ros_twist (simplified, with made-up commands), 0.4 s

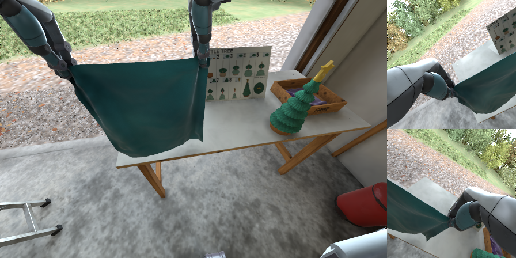R 572 -99 414, 0 0 -100, 100 0 0, 0, tips 19 50 154, 30 60 154, 5 64 154. L 578 228 410, 1 1 -100, -100 1 -1, 0, tips 20 -52 154, 31 -66 156, 5 -60 153. Base. Head -10 50. Camera 217 -14 564, 63 -11 -77, -18 -98 0

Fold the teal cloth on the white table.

right_twist: {linear: {x: 0.119, y: 0.001, z: -0.156}, angular: {x: 0.00, y: 0.00, z: 0.00}}
right_gripper: {position: 0.000}
right_thumb: {thumb_x: 0.000, thumb_y: 0.000, thumb_z: 0.000}
right_index: {index_x: 0.000, index_y: 0.000, index_z: 0.000}
right_middle: {middle_x: 0.000, middle_y: 0.000, middle_z: 0.000}
left_twist: {linear: {x: 0.119, y: 0.000, z: -0.155}, angular: {x: 0.00, y: 0.00, z: 0.00}}
left_gripper: {position: 0.000}
left_thumb: {thumb_x: 0.000, thumb_y: 0.000, thumb_z: 0.000}
left_index: {index_x: 0.000, index_y: 0.000, index_z: 0.000}
left_middle: {middle_x: 0.000, middle_y: 0.000, middle_z: 0.000}
cmd_vel: {linear: {x: 0.000, y: 0.000}, angular: {z: 0.000}}
head: {pan: 0.00, tilt: 0.00}
